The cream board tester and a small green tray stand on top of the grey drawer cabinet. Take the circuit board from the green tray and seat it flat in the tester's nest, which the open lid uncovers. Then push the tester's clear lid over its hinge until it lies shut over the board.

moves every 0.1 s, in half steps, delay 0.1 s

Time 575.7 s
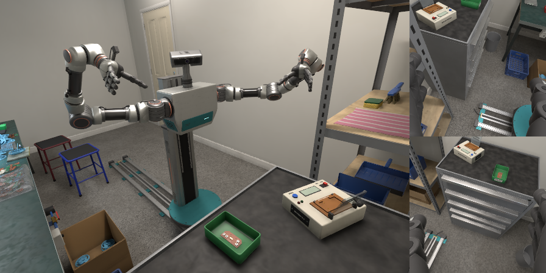C523 R425531464571552453455483412126t500425645i523574647m500574647r477574647e342570509 L609553531449549429417495556126t500576645i523426647m500426647r477426647e613582627

hold
R500496500 L500496500
R500484500e500484500 L500484500e500484500
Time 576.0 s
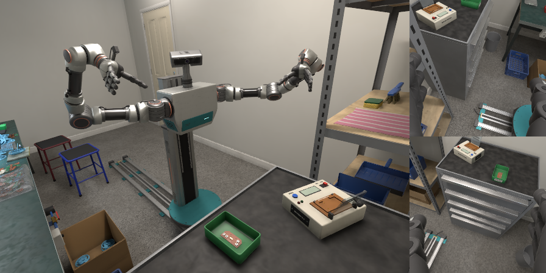C523 R425531464571552453455483412126t500425645i523574647m500574647r477574647e342570509 L609553531449549429417495556126t500576645i523426647m500426647r477426647e613582627

R500470500e498470502 L500470500e500470500
R500458500e500458500 L500458500e500458500
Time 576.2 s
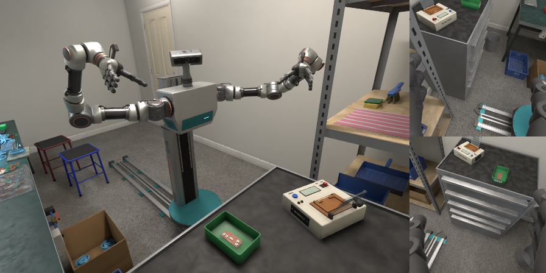C523 R425528464571552453455484412126t500425645i523574647m500574647r477574647e342569509 L610550531449548429417495556126t500576645i523426647m500426647r477426647e613580627

R500450502e504454492 L500450500e500452498
R500448500e506454490 L500448500e500452496
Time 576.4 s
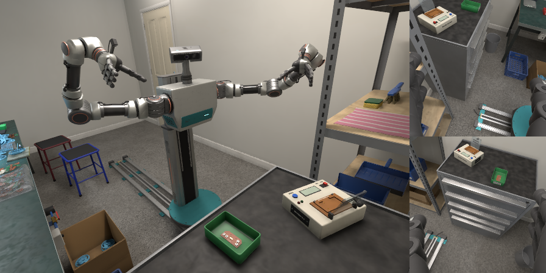C523 R425523464571552453455483412126t500425645i523574647m500574647r477574647e342564509 L609545531449548429417495556126t500576645i523426647m500426647r477426647e613576627

R500456498e502456498 L500456500e500456500
R500462500e500460502 L500462500e500462502
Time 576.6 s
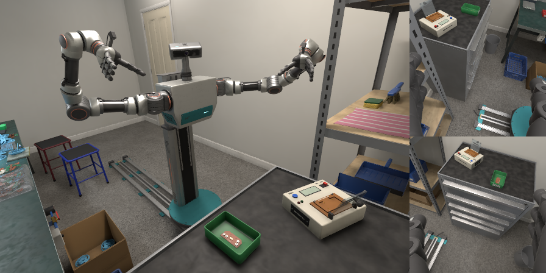C523 R425517464571552453455483412126t500425645i523574647m500574647r477574647e343559508 L609539531449548429417495556126t500576645i523426647m500426647r477426647e612570626

R500464502e500464502 L500464502e500466500
R500470500e498470500 L500470500e500472500
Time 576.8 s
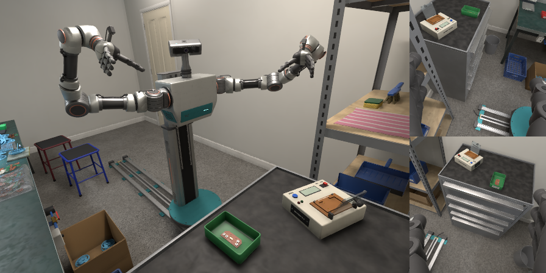C523 R425513464571552453455483412126t500425645i523574647m500574647r477574647e343554508 L609535531449548429417495556126t500576645i523426647m500426647r477426647e613566626

R500466500e500466500 L500466500e500466500
R500466500e500466500 L500468500e502464500
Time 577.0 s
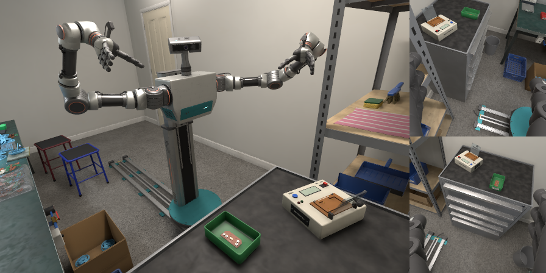C523 R425508464572552453455483412126t500425645i523574647m500574647r477574647e343549508 L609531531449548429417495556126t500576645i523426647m500426647r477426647e612560626

R500466500e500464500 L500466500e500464500
R500464500e498462502 L500464500e500464502
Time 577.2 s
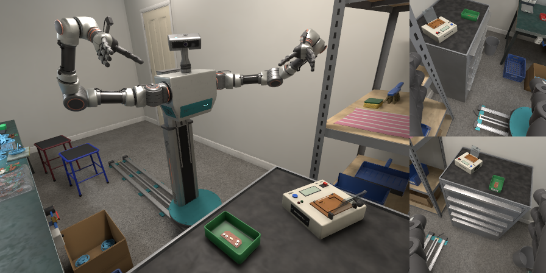C523 R425506464571552453455483412126t500425645i523574647m500574647r477574647e343547508 L609528531449549429417495556126t500576645i523426647m500426647r477426647e613558626

R500472500e494464510 L500472500e500468506
R500484500e494480510 L500486500
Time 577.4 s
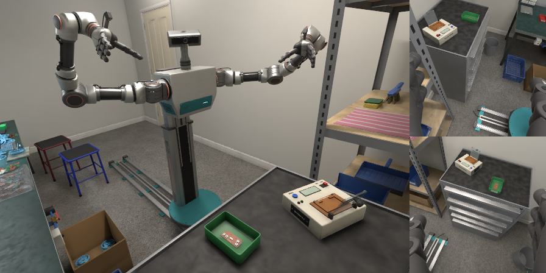C523 R425502464571552453455483412126t500425645i523574647m500574647r477574647e343543508 L609524531449548429417495556126t500576645i523426647m500426647r477426647e613554627

R500496500
hold
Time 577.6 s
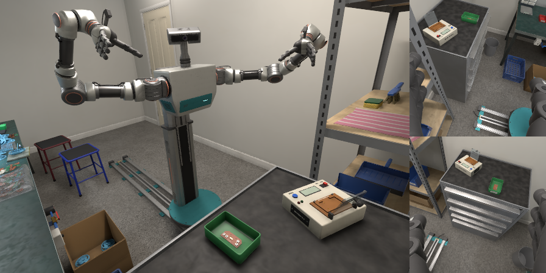C523 R425501464571552453455483412126t500425645i523574647m500574647r477574647e342540509 L609523531449549429417496556126t500576645i523426647m500426647r477426647e613552627

hold
hold
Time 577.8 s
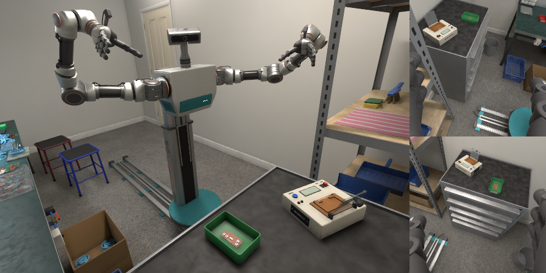C523 R425501464571552453455483412126t500425645i523574647m500574647r477574647e342540509 L609523531449549429417495556126t500576645i523426647m500426647r477426647e613552627

hold
B503500505
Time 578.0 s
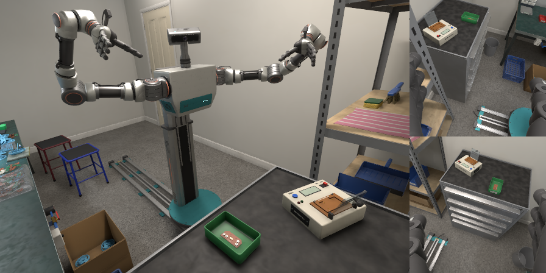C523 R425501464571552453455483412126t500425645i523574647m500574647r477574647e342540509 L609523531449549429417495556126t500576645i523426647m500426647r477426647e613552627

B509500517
B517500531
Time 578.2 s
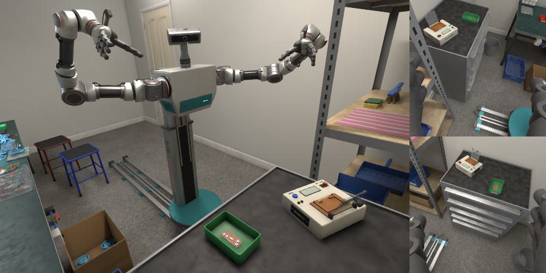C523 R427501463572552454456483412126t500425645i523574647m500574647r477574647e343540508 L610523533450549428417496555126t500576645i523426647m500426647r477426647e613552627

B525500545
B531499556
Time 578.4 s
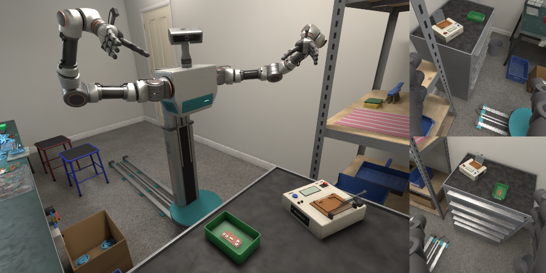C523 R442501457576552460462483409126t500425645i523574647m500574647r477574647e356540494 L620523540456549425413496548126t500576645i523426647m500426647r477426647e615552635

B535497564
B537495568
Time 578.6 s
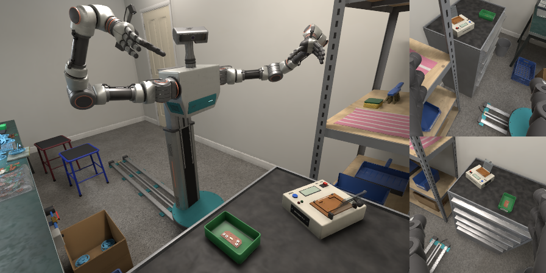C523 R458501451578552465469483406126t500425645i523574647m500574647r477574647e364540487 L629523547461549422409495542126t500576645i523426647m500426647r477426647e616552640

B537493570
B534492568
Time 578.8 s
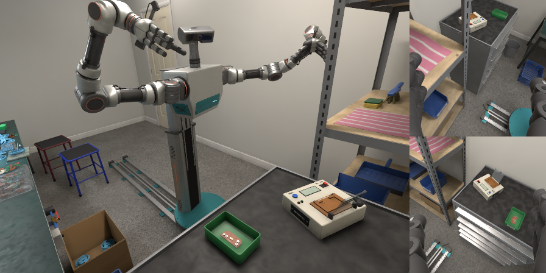C523 R480501444581552474480483404126t500425645i523574647m500574647r477574647e382540470 L639523558470548418405495532126t500576645i523426647m500426647r477426647e617552649

B531491563
B526490555
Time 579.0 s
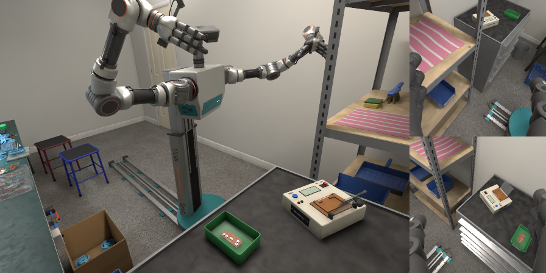C523 R501501440584552483490484402126t500425645i523574647m500574647r477574647e402540455 L648523570479549415403495522126t500576645i523426647m500426647r477426647e616552658

B520492544
B514494531
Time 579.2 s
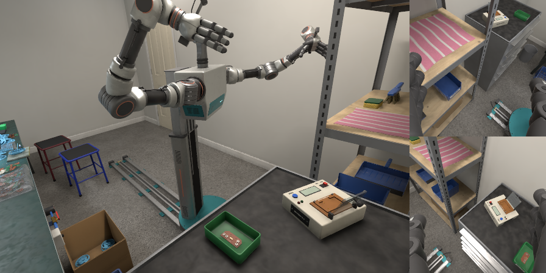C523 R520501437585552491499484401126t500425645i523574647m500574647r477574647e425540440 L654523581487548414401495513126t500576645i523426647m500426647r477426647e613552668

B507496517
hold
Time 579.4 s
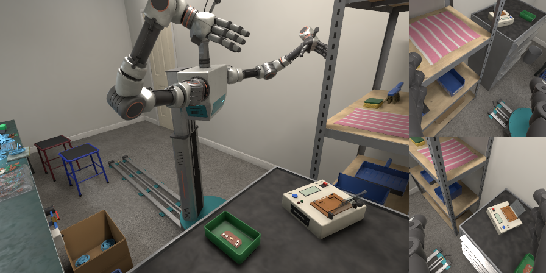C523 R525501437585552493502484401126t500425645i523574647m500574647r477574647e428540438 L655523584489548413401495510126t500576645i523426647m500426647r477426647e612552669

hold
hold
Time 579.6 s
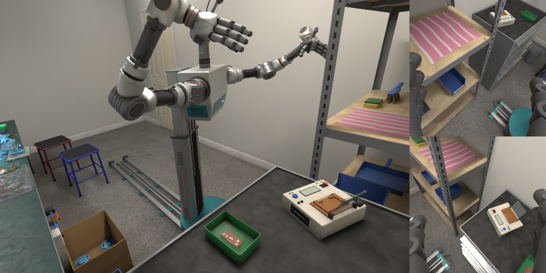C523 R525501437585552493502484401126t500425645i523574647m500574647r477574647e430540437 L655523584489548413401495510126t500576645i523426647m500426647r477426647e611552670

hold
hold
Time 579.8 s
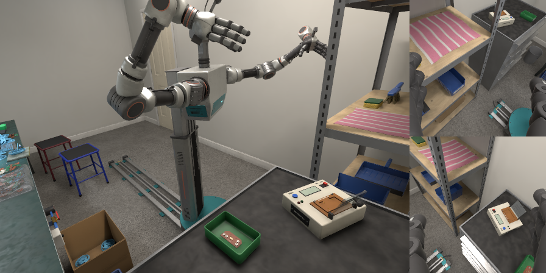C523 R525501438585552493502483401126t500425645i523574647m500574647r477574647e430540437 L654523585489548413401496510126t500576645i523426647m500426647r477426647e611552670

hold
Ri500505498r500505498
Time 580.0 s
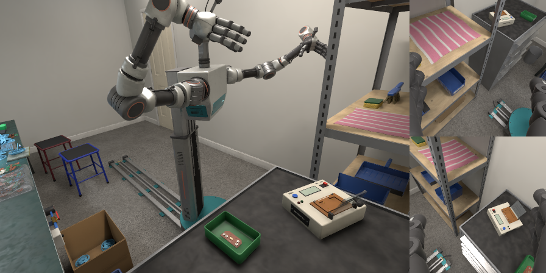C523 R525501437585552493502483401126t500425645i523574647m500574647r477574647e430540437 L655523584489549413401495510126t500576645i523426647m500426647r477426647e611552670

Ri500514493r500514493
Ri500523487r500523487
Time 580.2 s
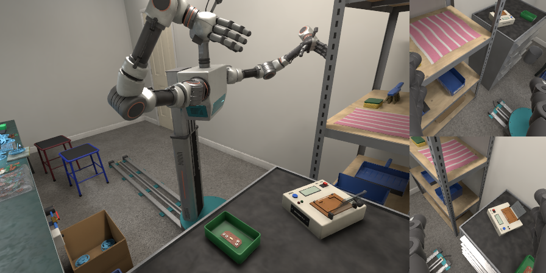C523 R525501437585552493502483401126t500425645i523576646m500574647r477576646e430540437 L655523584489549413401495510126t500576645i523426647m500426647r477426647e611552670

hold
Ri500513491r500513491
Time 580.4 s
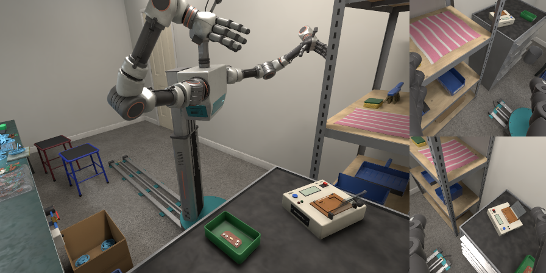C523 R525501437585552493502483401126t500425645i523590639m500574647r477590639e430540437 L654523584489549413401495510126t500576645i523426647m500426647r477426647e611552670

Ri500509492r500509492
hold
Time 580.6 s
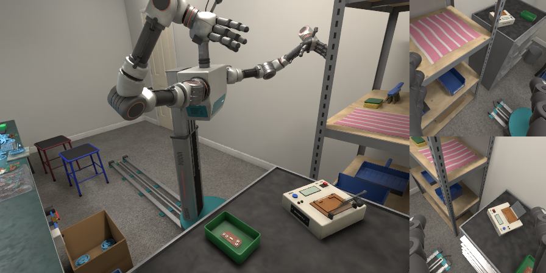C523 R525501437585552493502483401126t500424645i523598633m500574647r477598633e430540437 L655523584489549413401495510126t500576645i523426647m500426647r477426647e611552670

hold
R498508494502506502500t500503500m500498500
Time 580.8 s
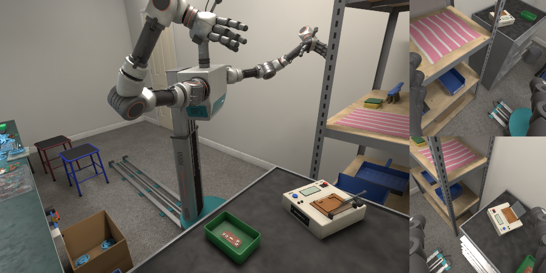C523 R525501437585552493502483401126t500424645i523601630m500574647r477601630e430540437 L654523584489549413401495510126t500576645i523426647m500426647r477426647e611552670

R496518486504514506500t500508500i500501500m500492500r500501500
R492532476508522508500t500512500m500488500
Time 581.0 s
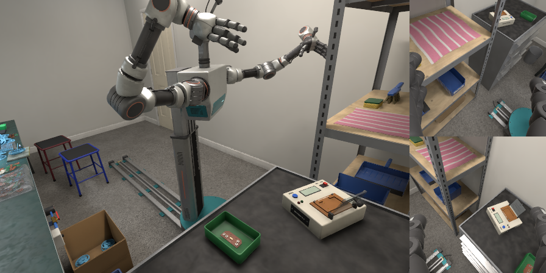C523 R525502436584553491499485401126t500426645i523602629m500572647r477602629e429540438 L655523584489549413401495510126t500576645i523426647m500426647r477426647e611552670

R491544468510532512500t500511500m500489500
R489556460512542514500t500509499m500490499
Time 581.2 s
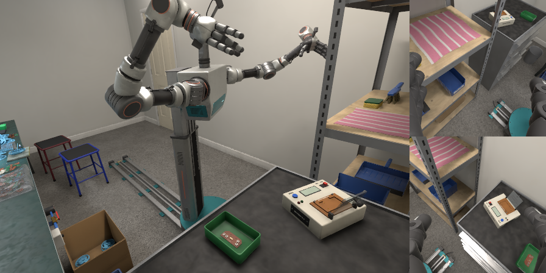C523 R524506433581557485490488401113t500433645i523603629m500564647r477603629e427539439 L655523584489548413401495510126t500576645i523426647m500426647r477426647e611552670

R489564452514548516500t500507499m500489499
R487568448514550514500t500506500m500489500
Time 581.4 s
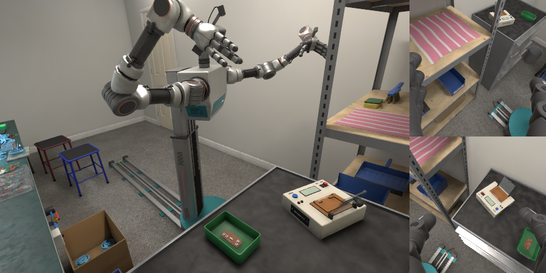C523 R522515426572564472469493405099t500439645i523603629m500556647r477603629e421536444 L654523584489548413401495510126t500576645i523426647m500426647r477426647e611552670

R487570448512552512500t500506500m500488500
R487572446512552508500t500507500m500487500
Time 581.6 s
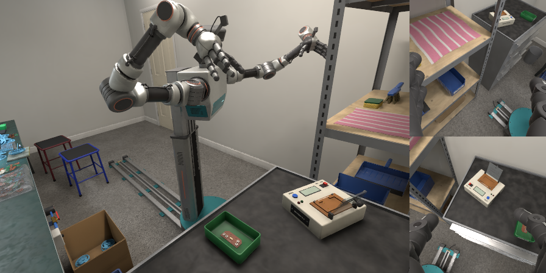C523 R520523420562568461451495413090t500442645i523603629m500549647r477603629e418533447 L655523584489548413401495510126t500576645i523426647m500426647r477426647e611552670

R487574444512552506500t500508500m500488500
R487576442512554504500t500509500m500488500
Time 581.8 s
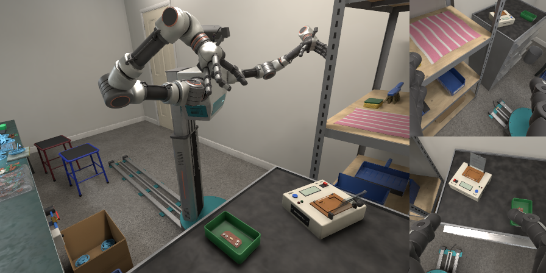C523 R519529415555571455439497421081t500445645i523603629m500543646r477603629e417532449 L654523584489548413401495510126t500576645i523426647m500426647r477426647e611552670

R487578440512552500500t500509500m500489500
R487578440510550496500t500509500m500495500
